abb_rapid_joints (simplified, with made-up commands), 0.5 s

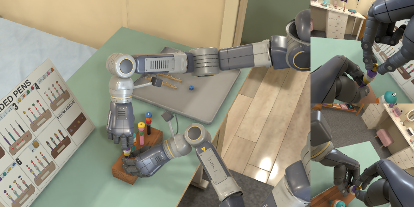R joints 4 73 -48 49 77 -90 -64, 575 13 160, 5 -7 -100, -16 98 -7, 5, tips 15 35 125, 24 55 126, 6 56 126, -10 41 60, -22 40 55. L joints 9 31 -66 88 -32 -82 141, 576 15 86, 73 -37 -57, -45 -89 0, 6, tips 15 -36 124, 21 -56 125, 4 -58 125, -12 -52 122, -27 -53 109. Torso joints 628. Base. Camera 393 808 1111, 9 -71 -70, -99 -12 0
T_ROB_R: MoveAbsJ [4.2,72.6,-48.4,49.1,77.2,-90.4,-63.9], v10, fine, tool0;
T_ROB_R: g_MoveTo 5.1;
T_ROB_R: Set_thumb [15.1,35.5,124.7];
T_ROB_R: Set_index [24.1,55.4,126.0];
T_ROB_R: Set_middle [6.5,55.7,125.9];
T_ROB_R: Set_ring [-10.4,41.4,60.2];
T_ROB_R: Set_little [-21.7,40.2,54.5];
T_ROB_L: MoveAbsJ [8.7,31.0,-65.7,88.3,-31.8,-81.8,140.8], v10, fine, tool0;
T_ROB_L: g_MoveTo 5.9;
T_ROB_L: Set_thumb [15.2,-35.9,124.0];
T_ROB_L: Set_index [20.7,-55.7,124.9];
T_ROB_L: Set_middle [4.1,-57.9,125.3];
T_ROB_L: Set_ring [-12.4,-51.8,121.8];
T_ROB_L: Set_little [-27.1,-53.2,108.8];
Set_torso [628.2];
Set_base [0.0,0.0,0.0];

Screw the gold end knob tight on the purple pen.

T_ROB_R: MoveAbsJ [4.1,72.6,-48.4,49.0,77.2,-90.4,-63.9], v10, fine, tool0;
T_ROB_R: g_MoveTo 17.6;
T_ROB_R: Set_thumb [15.0,29.8,125.0];
T_ROB_R: Set_index [24.0,63.4,125.9];
T_ROB_R: Set_middle [6.5,63.2,125.9];
T_ROB_R: Set_ring [-10.4,41.4,62.2];
T_ROB_R: Set_little [-21.7,40.2,56.5];
T_ROB_L: MoveAbsJ [8.7,31.0,-65.7,88.3,-31.8,-81.7,140.8], v10, fine, tool0;
T_ROB_L: g_MoveTo 0.0;
T_ROB_L: Set_thumb [15.4,-47.0,120.9];
T_ROB_L: Set_index [20.2,-48.8,122.2];
T_ROB_L: Set_middle [4.5,-51.3,122.5];
T_ROB_L: Set_ring [-12.4,-52.4,121.8];
T_ROB_L: Set_little [-27.8,-53.8,109.0];
Set_base [-0.2,-0.1,0.0];
